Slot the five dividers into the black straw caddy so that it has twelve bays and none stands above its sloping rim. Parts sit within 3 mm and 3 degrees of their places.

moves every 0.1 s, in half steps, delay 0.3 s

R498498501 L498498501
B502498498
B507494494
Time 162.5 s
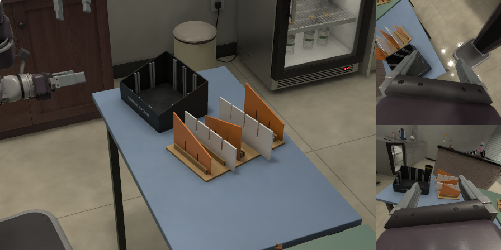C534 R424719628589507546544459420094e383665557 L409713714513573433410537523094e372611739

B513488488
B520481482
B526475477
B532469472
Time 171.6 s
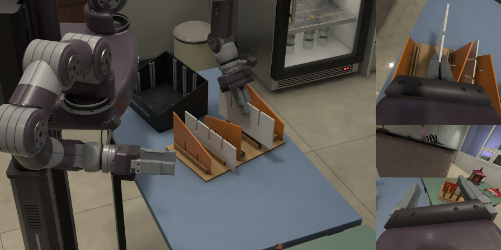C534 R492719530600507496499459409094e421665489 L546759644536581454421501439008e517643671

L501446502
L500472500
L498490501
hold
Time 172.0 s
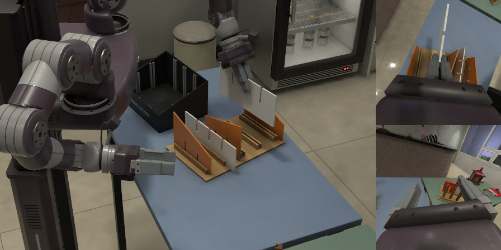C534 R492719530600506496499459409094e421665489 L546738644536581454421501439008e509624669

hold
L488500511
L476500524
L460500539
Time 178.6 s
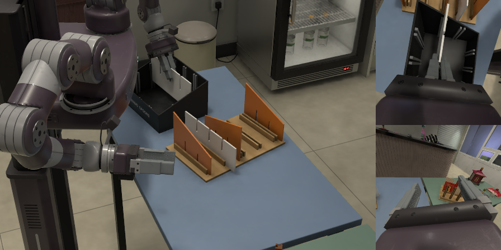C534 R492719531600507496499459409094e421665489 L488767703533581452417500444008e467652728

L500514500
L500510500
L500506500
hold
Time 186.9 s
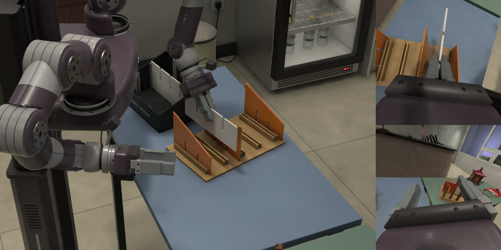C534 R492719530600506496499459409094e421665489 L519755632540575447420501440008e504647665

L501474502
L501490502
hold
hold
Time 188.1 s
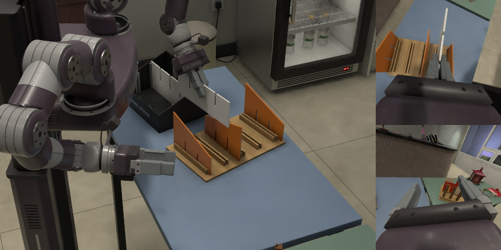C534 R492719530600507496499459409094e421665489 L511743643540574446419501441008e494632679

L440514584
L440514584501502502500
L440514584
L443514584501502502500
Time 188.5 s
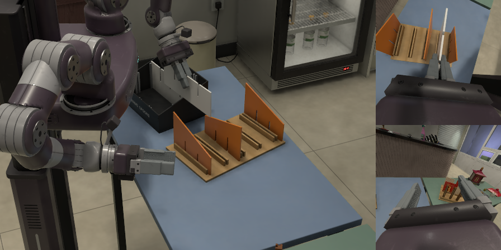C534 R492719531600507496499459409094e421665489 L500746659539574446418501442008e484634696

L443514584
L442514583501502502500
L448514573
L456512562501502502500
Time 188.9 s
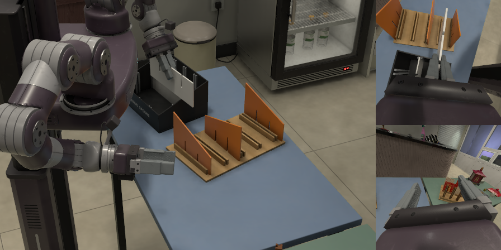C534 R492719531600506496499459409094e421665489 L486749679538574445418500443008e464637716

L468508546
L478504532
L490502516
L498500505
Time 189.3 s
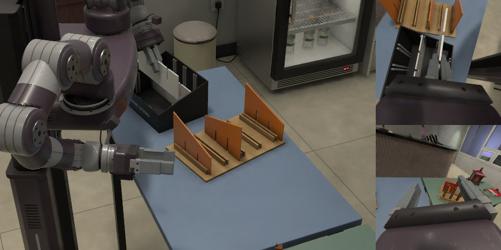C534 R492719531600506496499459409094e421665489 L476751693538574445417500444008e453640722

hold
hold
hold
hold
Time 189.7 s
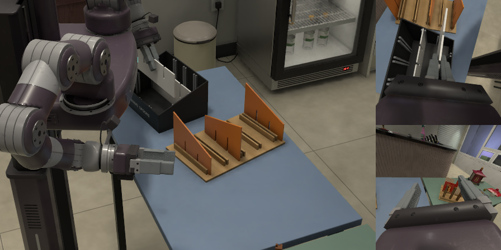C534 R492719531600506496499459409094e421665489 L475752695537575445417500444008e452640723

L503498496
hold
hold
hold
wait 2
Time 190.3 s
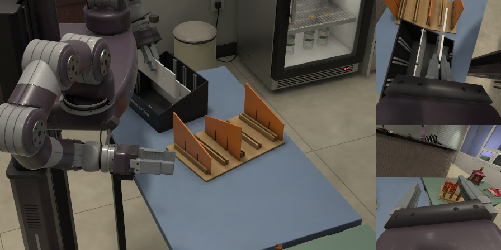C534 R492719531600506496499459409094e421665489 L475752695537575445417500444008e452640723

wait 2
L500502500
L500506500
L500508500
L500510500
L500510500
L500508500
L500508500
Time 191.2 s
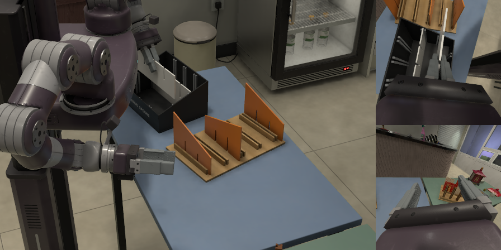C534 R492719531600506496499459409094e421665489 L475753695537575445417500444008e452642723

L502508499
L502508499
L500508500
L499508498
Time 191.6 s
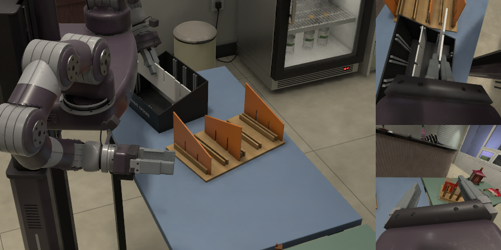C534 R492719531600506496499459409094e421665489 L475756695537575445417500444008e452644724

L501508497
L502506499
L502504499
L502502499
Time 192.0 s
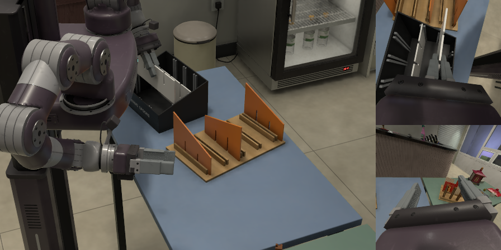C534 R492719531600506496499459409094e421665489 L475758695537575445417500444008e452646725

hold
hold
hold
L502506499
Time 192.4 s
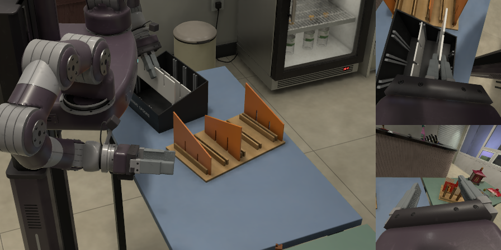C534 R492719531600506496499459409094e421665489 L475759695537575445417500444008e453647725

L502516499
L501526497
L501530497
L502532499
L502532499
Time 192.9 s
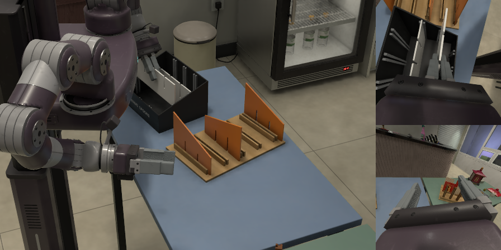C534 R492719531600506496499459409094e421665489 L475762695537575445417500444008e453649725

L499532498
L499532498
L502532499
L502530499
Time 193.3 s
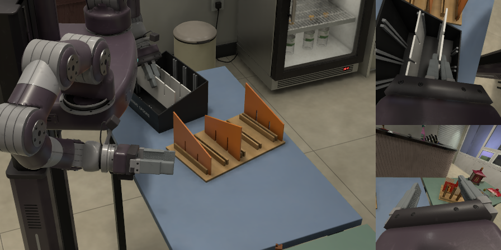C534 R492719531600506496499459409094e421665489 L475770695537575445417500444008e453658727

L500522500
L500516500
L502510499
L502508499
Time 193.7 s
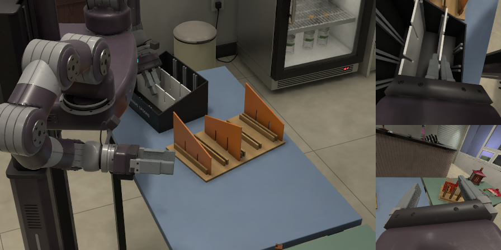C534 R492719531600506496499459409094e421665489 L475776695537575445417500444008e453663727

hold
hold
hold
L500498500
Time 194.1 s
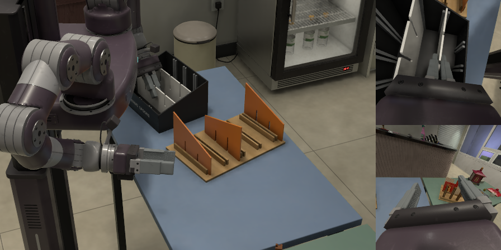C534 R492719531600506496499459409094e421665489 L475778695537575445417500444008e453666727

hold
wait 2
L502500499500500500518
hold
hold
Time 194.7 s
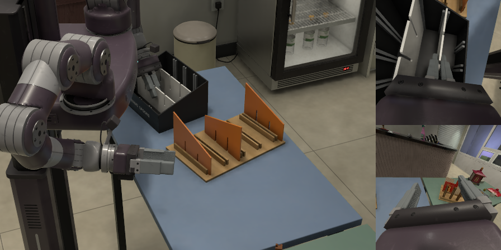C534 R492719531600506496499459409094e421665489 L475778695537575445417500444008e453666728

hold
L500484500
L500468500
L502446499
L503428496
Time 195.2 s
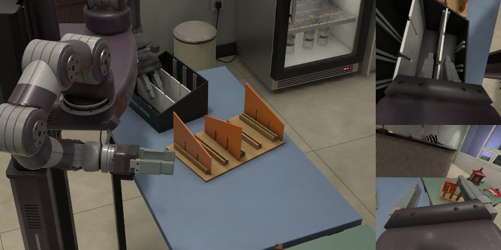C534 R492719531600506496499459409094e421665489 L475778695537575445417500444026e453666728

L509416491
L515418481
L529434465499500503500
L541452449
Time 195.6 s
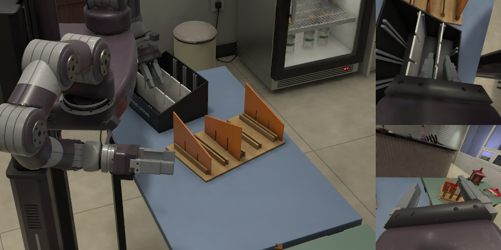C534 R492719531600506496499459409094e421665489 L475765695537575446417500444026e453656726

L554472431499500503500
L561486418500498504500
L558494408501498506500
L554498404503498505500
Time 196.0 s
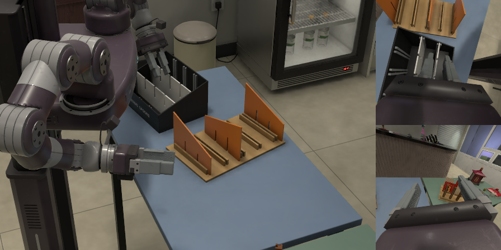C534 R492719531600506496499459409094e421665489 L483752684536576446417499444026e463640718

L548500402503498505500
L543500401505498504500
L537500399506498503500
L532502397506498503500
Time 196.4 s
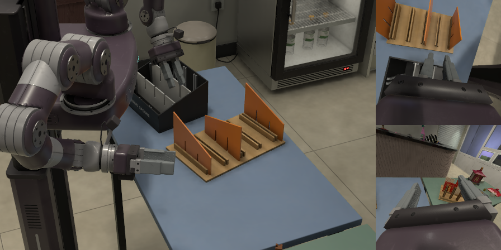C534 R492719531600507496499459409094e421665489 L495752664532579448418496443026e481638702

L527502397508498503500
L524502399510498502500
L519502407510498502500
L514502418508498503500e504494378
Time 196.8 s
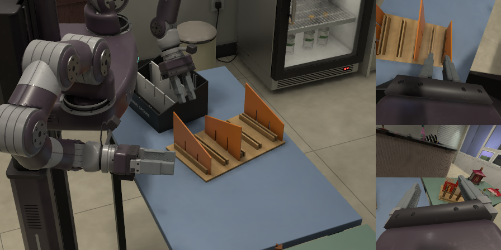C534 R492719530600507496499459409094e421665489 L501752644530582452419496442026e492637682

L507502440507500501500e499496412
L504502460
L503500480502500499500
hold
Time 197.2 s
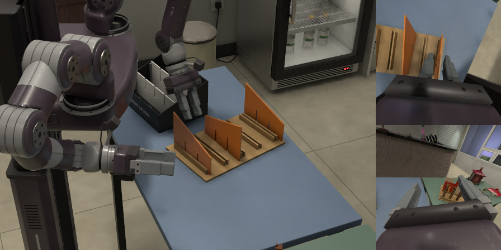C534 R492719530600506496499459409094e421665489 L505753625529586459420499440026e495635652

hold
L501500502
hold
hold
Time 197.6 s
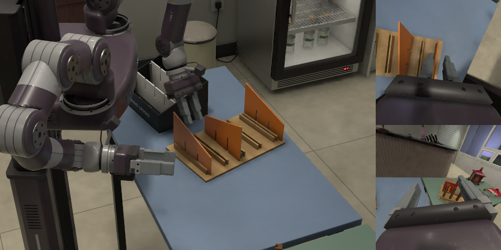C534 R492719530600507496499459409094e421665489 L505753621530587460420500440026e494635644

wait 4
L498500505
hold
hold
hold
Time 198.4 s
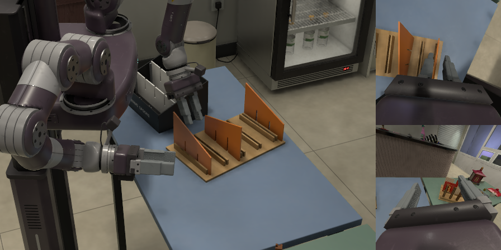C534 R492719530600507496499459409094e421665489 L505753621530587460420500440026e495635644

L499510503
L499524503
L500540504
L498550505
L498552505
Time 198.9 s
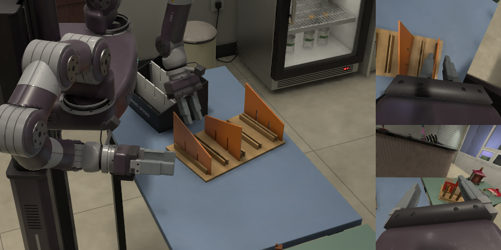C534 R492719530600507496499459409094e421665489 L505754622530587460420500440026e495636644

L498548505
L499540503
L499532503
L499522503
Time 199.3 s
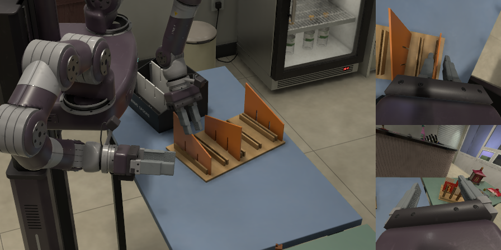C534 R492719530600507496499459409094e421665489 L505764622530587460420500440026e498646644

L499512503
Le471502501
Le471496501
L498500501
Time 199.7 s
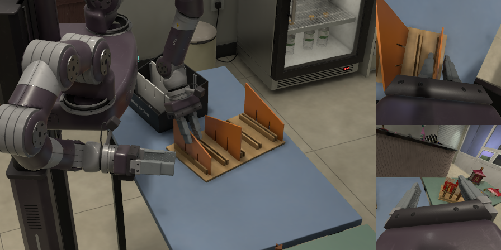C534 R492719530600507496499459409094e421665489 L505772622530587460420500441026e500655644

hold
hold
L501500502500500500474
hold
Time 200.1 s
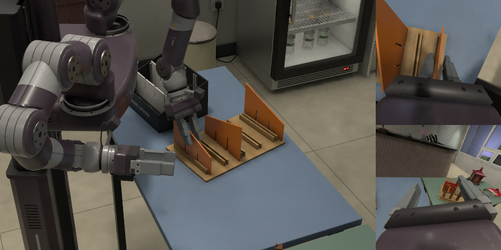C534 R492719530600507496499459409094e421665489 L505772622530587460420500440026e496654645

L499498503
hold
hold
hold
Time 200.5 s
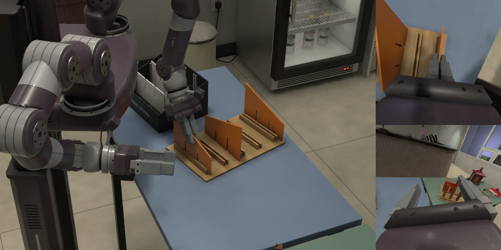C534 R492719530600507496499459409094e421665489 L505773622530587460420500440008e496654645

L501490502
L501478502
L499458503
L499436503
L501414502
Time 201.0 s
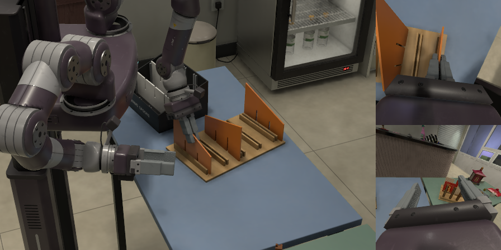C534 R492719530600507496499459409094e421665489 L505770622530587460420500440008e496652645

L500402500
L500400500
L501406502
L501426502500500500500
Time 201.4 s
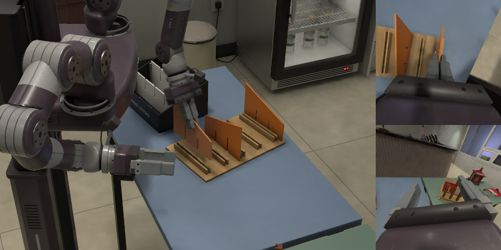C534 R492719530600506496499459409094e421665489 L505753623530587460420500440008e491635646

L501448502
L503474501
L503490501
hold
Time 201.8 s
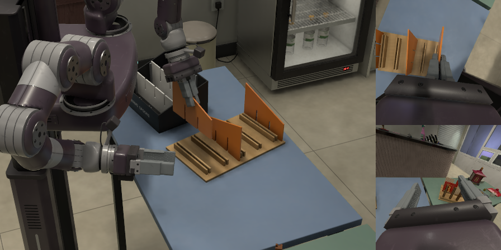C534 R492719530600506496499459409094e421665489 L504738623530587461420501440008e483621647

hold
L496500514500508500500
L490500528500518500500
L484500547498528501500
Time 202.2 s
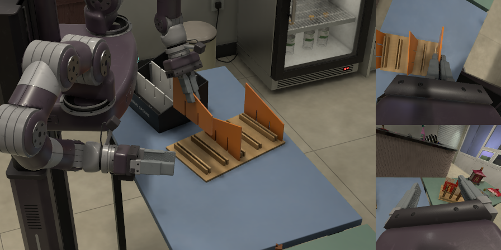C534 R492719530600507496499459409094e421665489 L505736622530587460420500440008e481618648

L478498561498538501500
L469500579500548500500
L465500593500556500500
L461500602500562500500
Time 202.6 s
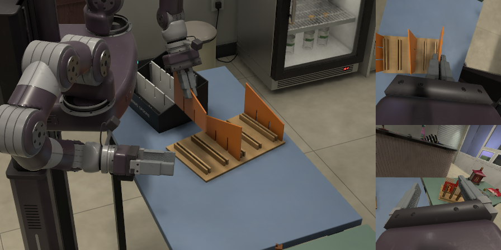C534 R492719530600506496499459409094e421665489 L502736629523587456411500454008e484618654

L458502606501564502500
L459502607501564502500
L460502609501564502500
L460502609503566501500
